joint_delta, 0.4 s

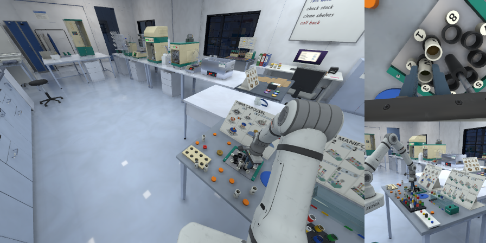R joints 11 38 107 0 35 -118, 565 -102 56, -1 0 -100, 96 28 -1, 22. Torso joints 480. Base. Camera 7 174 746, 77 22 -60, 28 -96 0

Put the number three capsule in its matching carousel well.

R500500500500500500515 B500500500
